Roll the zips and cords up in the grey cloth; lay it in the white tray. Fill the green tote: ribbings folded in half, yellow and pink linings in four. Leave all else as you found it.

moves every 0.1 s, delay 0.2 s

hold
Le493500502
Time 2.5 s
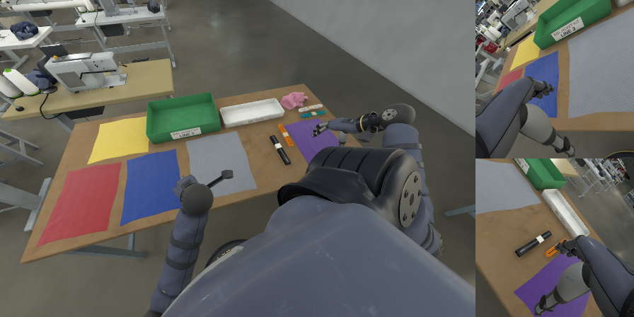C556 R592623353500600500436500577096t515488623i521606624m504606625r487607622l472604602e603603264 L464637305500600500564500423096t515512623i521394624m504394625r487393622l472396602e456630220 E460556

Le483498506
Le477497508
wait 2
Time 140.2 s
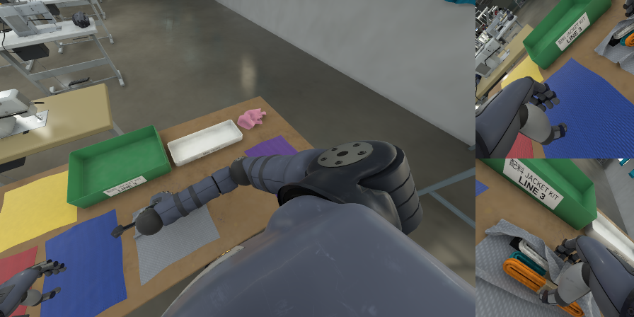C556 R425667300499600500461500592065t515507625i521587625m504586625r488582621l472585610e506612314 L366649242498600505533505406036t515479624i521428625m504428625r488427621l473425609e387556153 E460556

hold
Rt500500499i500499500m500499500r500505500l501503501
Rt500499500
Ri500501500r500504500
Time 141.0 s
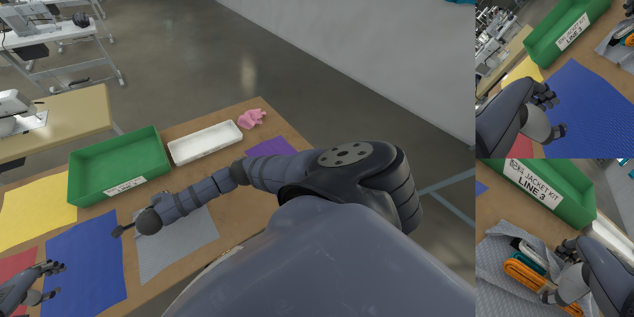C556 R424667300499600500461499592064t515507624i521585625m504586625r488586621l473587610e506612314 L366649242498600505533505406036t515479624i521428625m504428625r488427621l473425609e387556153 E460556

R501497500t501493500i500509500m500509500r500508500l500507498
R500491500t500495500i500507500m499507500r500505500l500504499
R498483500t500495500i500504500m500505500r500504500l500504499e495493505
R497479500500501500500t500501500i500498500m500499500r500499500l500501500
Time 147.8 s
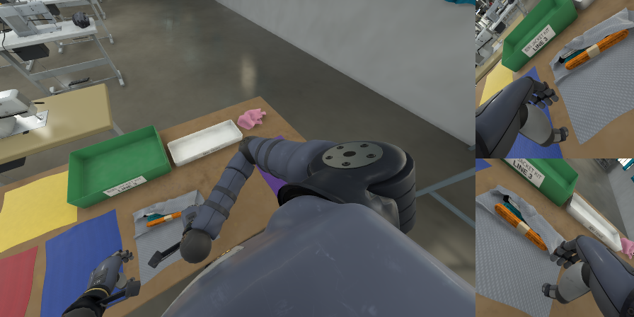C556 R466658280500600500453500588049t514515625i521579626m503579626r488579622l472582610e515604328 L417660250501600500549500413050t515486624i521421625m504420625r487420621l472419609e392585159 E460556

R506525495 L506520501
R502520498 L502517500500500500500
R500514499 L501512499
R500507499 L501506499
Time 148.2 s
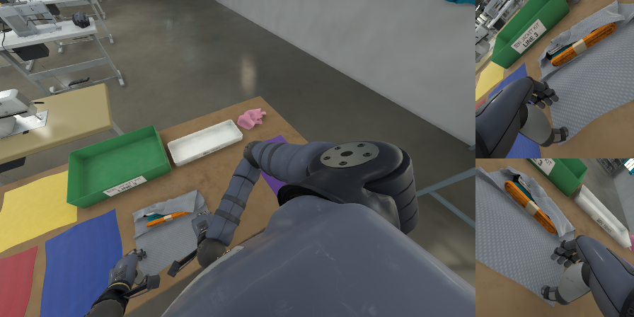C556 R468667278501600499451501587050t515515625i521579626m503580626r488580622l472582610e518608326 L420667250500600499549499413050t515486624i521421625m504420625r487420621l472419609e396592161 E460556

R501503500 L500502500
hold
hold
hold
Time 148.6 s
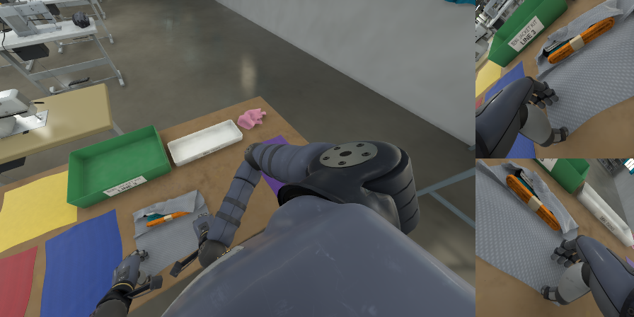C556 R469669278501600499451501587050t515515625i521579626m503580626r488580622l472582610e519608326 L420669250501600499549499413050t515486624i521421625m504420625r487420621l472419609e397593161 E460556

hold
R499502499 L500502500
R499504499 L500505500
R500505499 L501506500
R500504500 L500504500
L500502500
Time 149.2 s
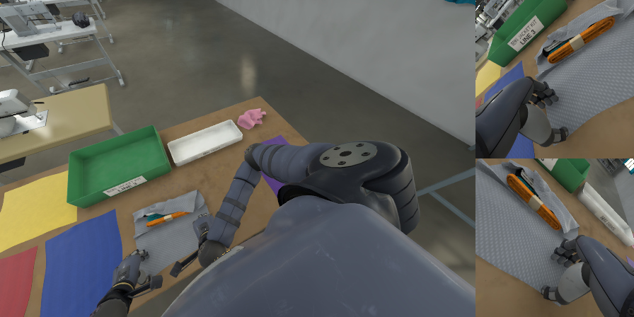C556 R468670277501600499451501587050t515515625i521579626m503580626r488580622l472582610e519609325 L420670250501600499549499413050t515486624i521421625m504421625r487420621l472419609e397594161 E460556

R500502500500500500500m501500500
hold
hold
L500502499
R500502500t501500500i499500499
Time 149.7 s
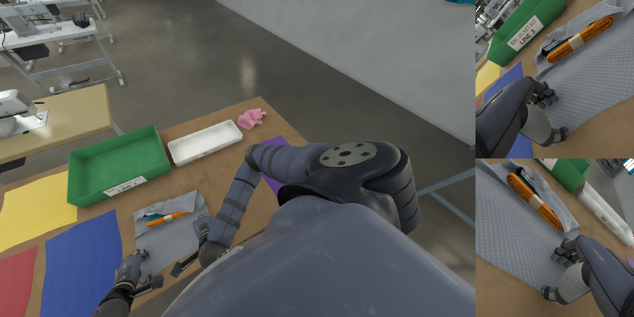C556 R468671278500600500451500587050t514514625i521579626m504579625r488580622l472582610e518609325 L420671250500600500549500413050t515486624i521421625m504421625r487420621l472419609e397594161 E460556

R500503500t501503500i500498500m500499500r500494500l500494500 Lt500497500i500501500m500501500r500506500l500506500
R501503499t501508499i500496499 L501502498t501492500i500504500m500502500
R501503498t501514498i500493499m500497499 L501502497t501487498i500507499m500503499
R502503498t502518497i500491499m500495499l501497500 L501502496t501483497i500510499m500505499r500503500l500502500
R502503498t501515497i500492499m500494499r500498500l501497500 L501502496t501485497i500510499m500506499r500504500l500503500
R502503497t501510498i500492499m500494500r500496500l500496500 L502502497t501490498m500505500r500504500l500504500
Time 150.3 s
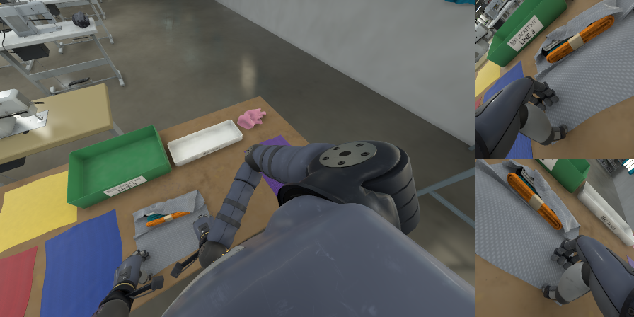C556 R468671277500600500451500587038t515523623i521575625m504578624r488574622l472576610e518609325 L420671250500600500549500413038t516477624i521425625m504423625r487426621l472424609e397594161 E460556

Rt500507499i500492499m500495500r500495500l500495500 L502502497t500493499i500506499m500505500r500505500l500505500
R500500500500500500500t500503500m500496500r500495500l500495500 L500500500500500500500t499512503i500497501m500501501r500499500l500499500
Rt500503500i500496500m500496500r500495500l500496500 Li500495501r500498500
Rt500503499i500497500m500496500r500496500l500496500 Li500494502
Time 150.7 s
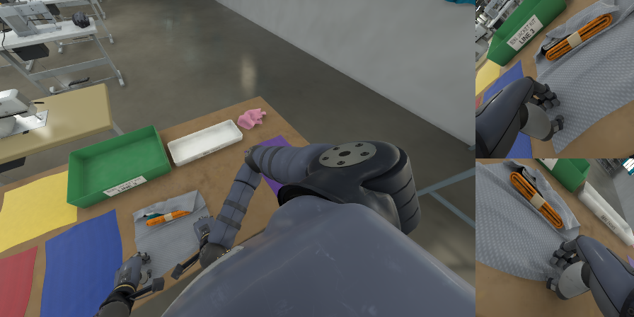C556 R469671277500600500451500587017t516536621i521566623m504570624r488570622l472571610e518610324 L421671249500600500549500413017t516464621i521434624m504430624r488431621l472429609e397594160 E460556

Ri500497500m500496500r500496500l500497500 Li500496501m500499501
Rt500504499i500496500m500497500r500497500l500496500 Li500497501
Rt500502500m500498500r500497500
Rt499498502i500500501m500499501l500497500 Li500497500
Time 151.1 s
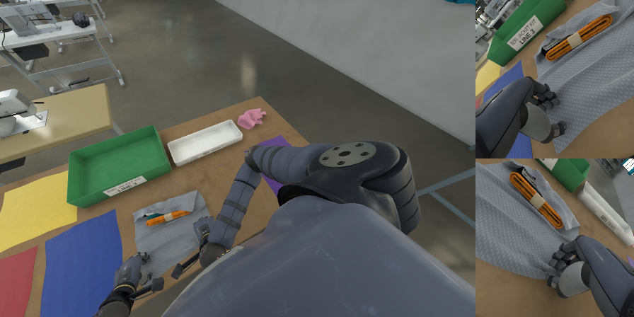C556 R469671277500600500451500587010t516539620i521562623m504566624r488565622l472567610e519609325 L421670249500600500549500413033t515477624i521429625m504429625r487428621l472426609e397594160 E460556

Rt499495503r500497500
Rt499494503i500502501r500497500l500497500
Rt499495502m500499501r500497500
Rr500497500l500497500
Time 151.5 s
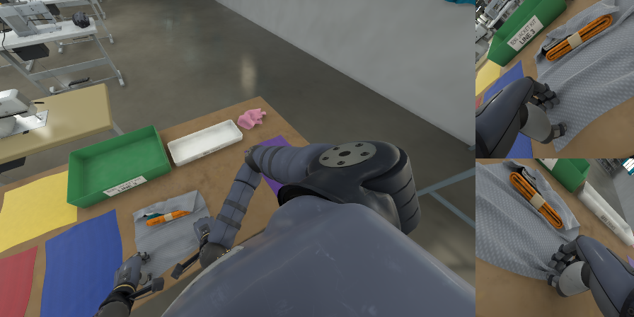C556 R469671277500600500451500587011t516537622i521561624m504564624r488561622l472563610e519609325 L421671249500600500549500413034t515478624i521427625m504429625r487428621l472426609e397594160 E460556

Li500500501
hold
Rt500498500 L500499499500500500500t500504500i500496500m500495500r500496500l500496500
L501497497501500501500i500495500
L502496496502500501500t500508500i500492500m500493500r500493500l500493500
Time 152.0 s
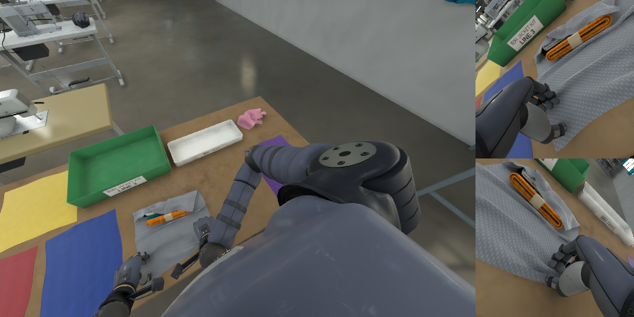C556 R468671277500600500451500587013t515534624i521562625m504563625r488558622l472560610e519609325 L421670249500600500549500413036t515478624i521427626m504428626r487427621l472425609e397593160 E460556

L503497496502500501500t500507500i500495500m500494500r500494500l500494500
Rt500498501 L503500496502500501500m500496500
L502503498
L501505499
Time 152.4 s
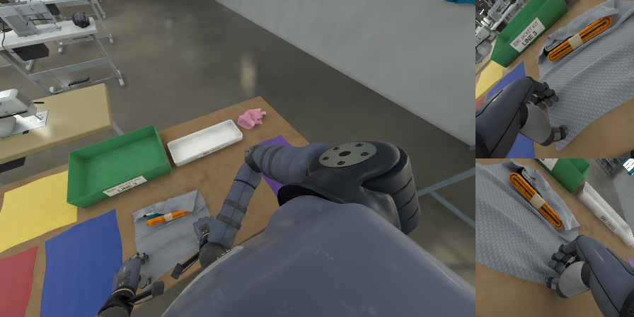C556 R469671277500600500451500587015t515533623i521562625m504563625r488558622l472560610e519609325 L421669248499600503549503413050t515485624i521420626m504421625r487420621l472418609e398592158 E460556

L500505500
hold
L500503499
hold
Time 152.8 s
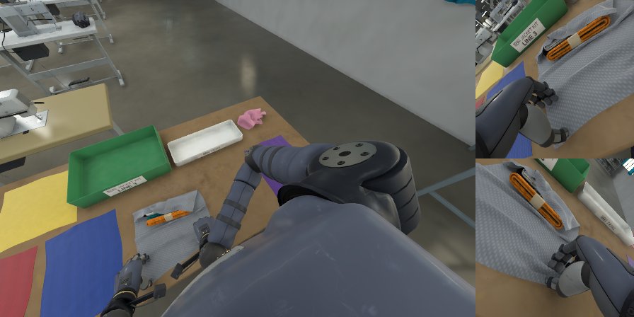C556 R468671277500600500451500587015t515533624i521562625m504563625r488558622l472560610e518609325 L422670248498600503549504413052t515487624i521420626m504420625r487419621l472417609e398593158 E460556

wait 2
L500503500
L500503499t501496500i500502500m500501500r500506500l500506500
L500502498t501491499i500504499m500502499
L501502498t501487499i500507499m500504499
L501502498t501482498i500509499m500505499r500503500l501503500
L501502498t501488499m500504500r500503500l501503500
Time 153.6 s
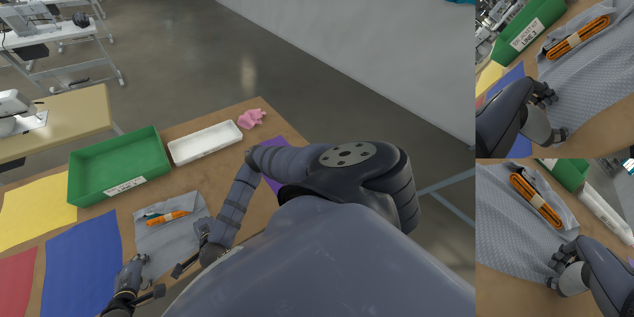C556 R468671277500600500451500587015t515533624i521562625m504563625r488558622l472560610e518609325 L422671247499600503549503413043t515481624i521424625m504422625r487425621l472423609e398593158 E460556

L501501498t501489498i500506499m500505500r500504500l500504500
L501501498t500497500i500503500m500504500r500505500l500505500
L501502499t499510502i500498501m500502501r500499500l500499500
Rl500499500 L501502498t499508502m500499501r500503500l500503500
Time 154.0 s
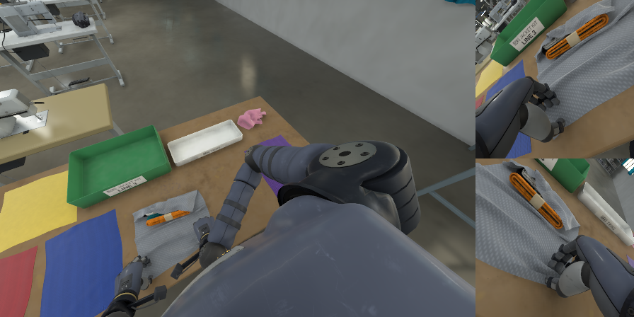C556 R468671277500600500451500587015t515533624i521562625m504563625r488558622l472560610e519609325 L422671246498600503549503413024t516468622i521431624m504427625r487428621l472426609e399592157 E460556

Lt500503501i500501500m500500501r500504500l500503500
L501503497t500495499i500505499m500502499
L502503496t501489498i500508499m500504499
L502503496t501489498i500507499m500504499l500502500
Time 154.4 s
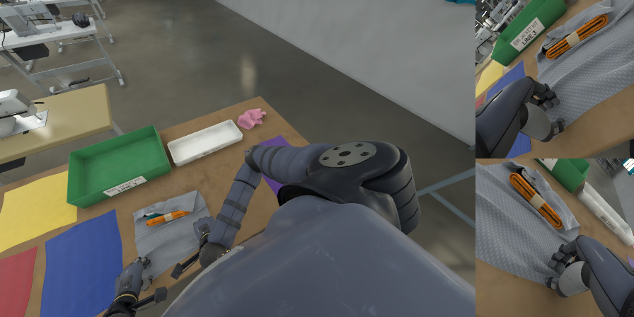C556 R468671277500600500451500587015t515533624i521562625m504563625r488558622l472559610e519609325 L423671246498600504549504413024t516469623i521431625m504428625r487433621l472430609e399592157 E460556

L501502497t501491498i500505499m500504500r500501500
L501503497t500494499i500505499m500504500r500503500l500503500
L501503497t500496499i500504499m500504500l500504500
Lr500503500
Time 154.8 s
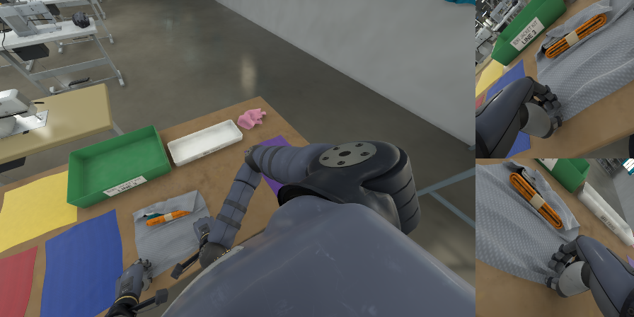C556 R468671277500600500451500587015t515533624i521562625m504563625r488558622l472559610e519609325 L423671245498600504549504413008t517458621i521438624m504432624r488434621l472432609e399592156 E460556

Lt500499500i500502500m500502500r500503500l500503500
Lt499502501i500500501l500502500
Lt499505502i500499501m500500501r500502500
Lt499506502i500498501r500502500l500502500
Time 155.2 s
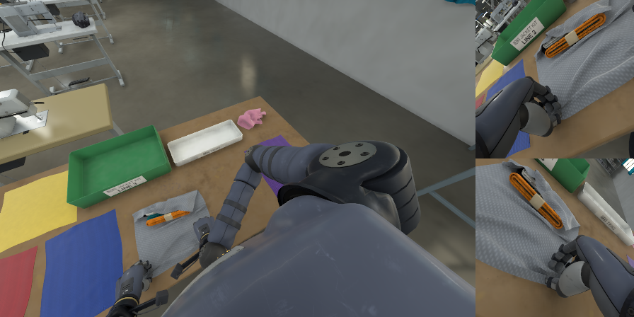C556 R468671277500600500451500587015t515533624i521562625m504563625r488558622l472559610e519609325 L423671244498600504549504413003t516456620i521441623m504436624r488438621l472436609e399592156 E460556

Lt499506502
Lt500505502i500497501
Lt500506502m500499501
Rl500501500 L500502498t500502501i500499501m500500501
R501501499t500498500i500501500r500503500l500504500 L500500498t500500501i500501500m500501500
R501501498t500502500r500501500l500501500 L500500499t500495498i500503499m500503499
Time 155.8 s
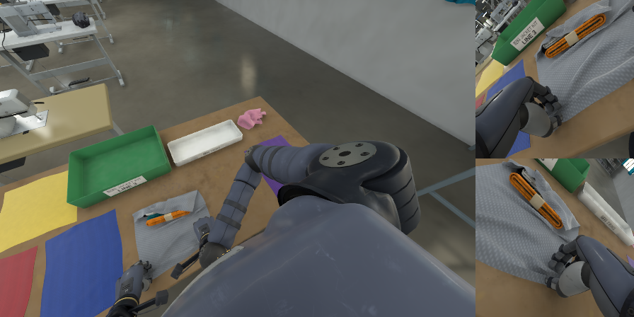C556 R468671277500600500451500587015t515533624i521562625m504563625r488558622l472559610e518609325 L423671244498600504549504413008t516460622i521440624m504435624r488440621l472438609e399592156 E460556

R502501497t501508498i500497499m500498499 L500500499t501489496i500506498m500504499r500501500l500501500
Rt501514496i500494499m500496499r500499500 L500499500i500506498m500504499
R501500498t502515495i500493498 Li500504499
Rm500497499r500499500 Lr500501500l501501500
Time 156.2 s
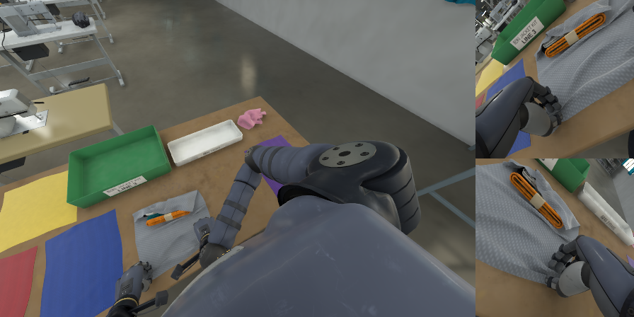C556 R469671276500600500451500587010t515537623i521561624m504562625r488559622l472561610e519610324 L424671244498600503549504413000t516455620i521443623m504438624r488441621l472439609e399591156 E460556

Ri499496499m500497499r500498500l501498500 Lr500501500
Li499504499m500501500l500501500
Lt501496499r500501500l500501500
Rt501506498i500495499r500499500
Li500504499m500501500r500501500l500501500
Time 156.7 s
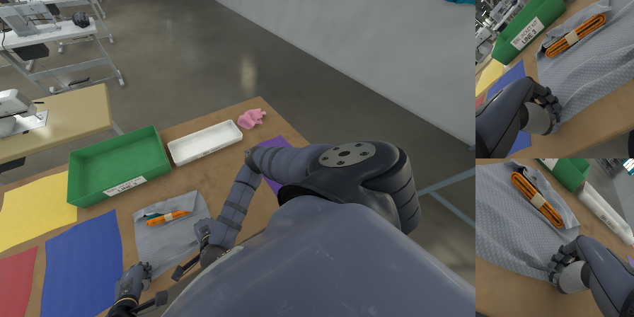C556 R469671276500600500451500587000t516544621i520558624m504558624r488557622l473558610e519610324 L424671244498600503549504413000t516453620i520444624m504441624r488442621l472440609e399591156 E460556

Rt501507498m500498500r500499500l500499500 Lt501496499i500504499r500502500l500501500
Ri500494498r500499500 Li500505499m500501500
Rt501507497 Lt501495498m500501500l500501500
Rt501508497m500498499r500498500l500499500 Li500506498m500501500l500501500
Lt501494498i500506498m500501500r500501500l500502500
Lm500501500
Ri499493498m500498500
Li499507498m500501500r500501500
Rl500499500
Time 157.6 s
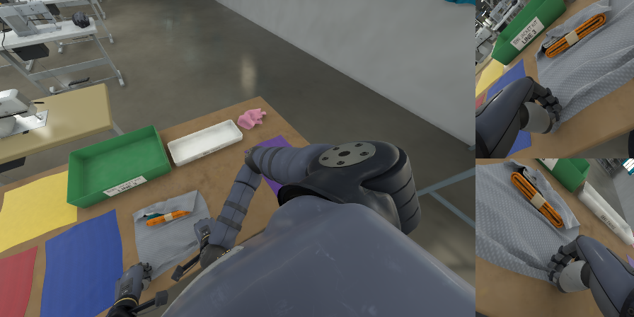C556 R469671276500600500451500587000t516545621i521558625m504557624r488554622l473557610e519610324 L424671244498600503549504413000t515452620i521444625m504443624r488445621l472443609e399591156 E460556

Rt501509497m500497499 Lm500501500l500501500
Rr500499500 Lt502494498m500501500r500501500
Ri500492498
Rl500499500
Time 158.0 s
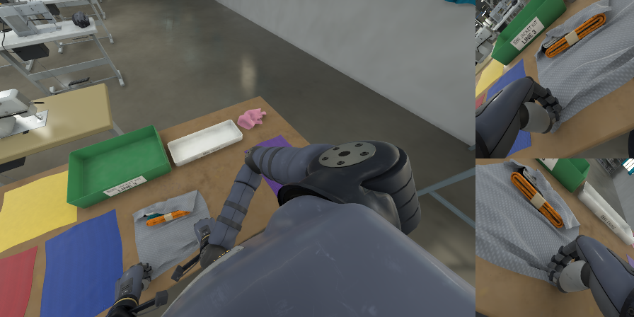C556 R469671276500600500451500587000t516545622i521558625m504556624r488553622l473556610e519610324 L424671244498600503549504413000t515452621i520444625m504443624r488446621l472444609e399591156 E460556

R500499500t501509496i500491497m500497499 L500498500t502493497i500508497m500502499r500501500
R500496501t501510496r500499500 L499495501l500501500
R499492502l500499500 L499491503
R498489503 L498485504m500501500
R498486503 L497480505
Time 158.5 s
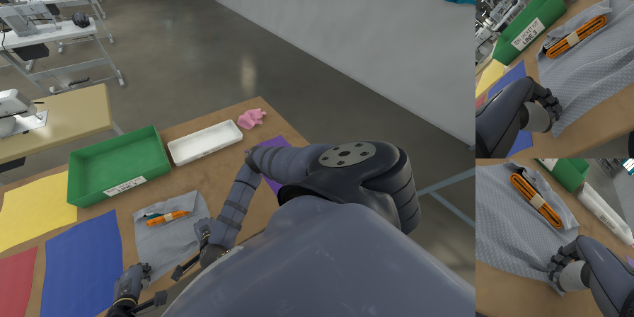C556 R469669276500600500451500587000t516545622i521557625m504556624r488553622l473555610e519610324 L423669244498600503549504413000t515451621i521444625m504444623r488447621l472445609e399591156 E460556

R498484504 L496479507499500500500t500506504i500504501m500502502r500505500l500505500
R499490503 L498487505r500502500l500503500
Lt500504503i500505500m500503501l501501500
R500500500 Lt501501500m500500499
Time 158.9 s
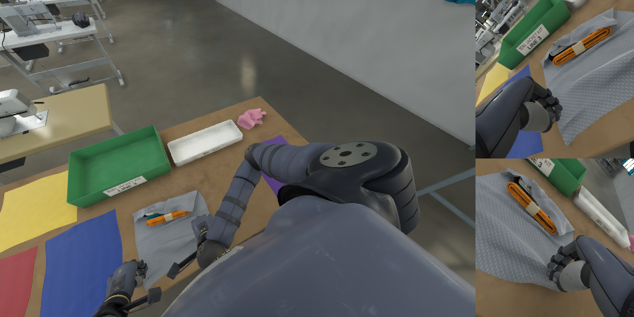C556 R468663277500600500451500587000t516545622i521558625m504556624r488552622l472554610e518608326 L422661247498600503549503413000t514456624i521445627m504445625r487450622l472448609e396588157 E460556

L500500500t502492497i499507497m500502499
Li499507497
Lt501496499i500504498m500501500
Li500504499
hold
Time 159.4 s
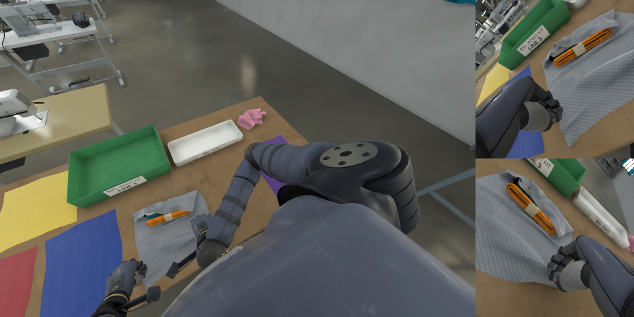C556 R468663277500600500451500587000t516545622i521558625m504556624r488552622l472554610e518608326 L422661247498600502549503413000t514456624i522447626m504447625r488449621l473447609e396588157 E460556

L500501502t501506501i500495501m500492502r499491502l498492502
L499503505500501500500t501523502i500480502m500479502r499477503l496479503
L498506507500502500500t501537501i500466500m500468501r499467501l499466500
L498508507i499466499m500469499r501468498l501468496
L500509505500501500500t500524498
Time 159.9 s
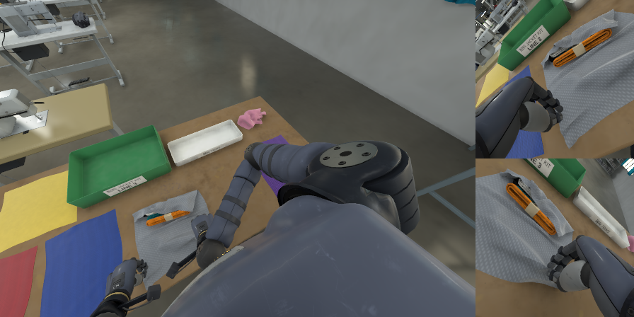C556 R468663277500600500451500587000t516545622i521558625m504556624r488552622l472554610e518608326 L422662248498600503548503412018t515468626i522436628m504434627r487435624l470434612e396590158 E460556

L500510503500501500500m500490499r501489498l502491497
L500511501i500497499
L500511500
L500509500
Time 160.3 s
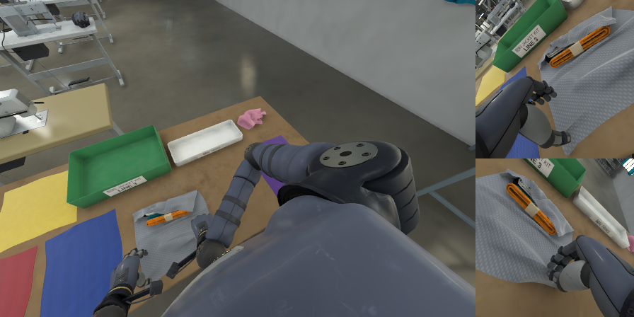C556 R468663277500600500451500587000t516545622i521558625m504556624r488552622l472554610e518608326 L421666250498600502546503411074t515497624i521408626m504408626r488408621l472409609e397593159 E460556

L500507500
hold
L500501500
L500501500
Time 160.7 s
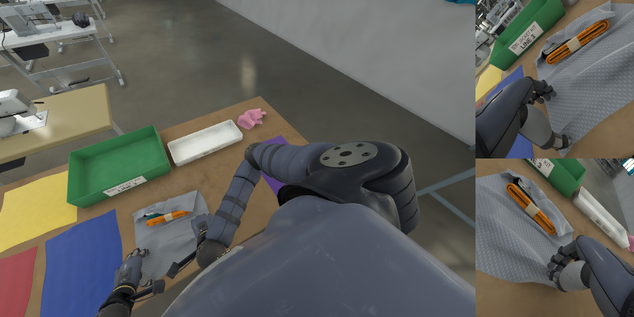C556 R468663277500600500451500587000t516545622i521558625m504556624r488552622l472554610e518608326 L422670250499600503546503411076t515498624i521408625m504408626r488407621l472406608e398594159 E460556

L500503500
L500504500
L500503500
L500503500
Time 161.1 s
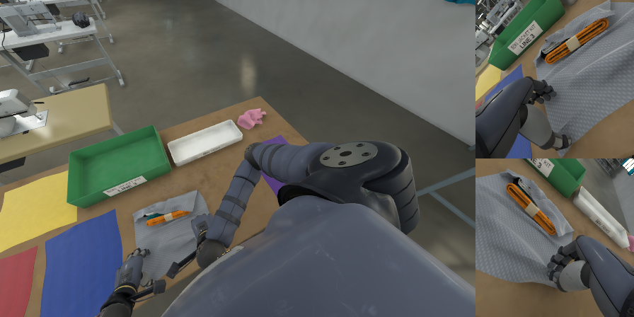C556 R468663277500600500451500587000t516545622i521558625m504556624r488552622l472554610e518608326 L421671250499600503546503411076t515499624i521408625m504408626r488407621l472406608e399594159 E460556

hold
L500503499500500500500
Lt501500501
hold
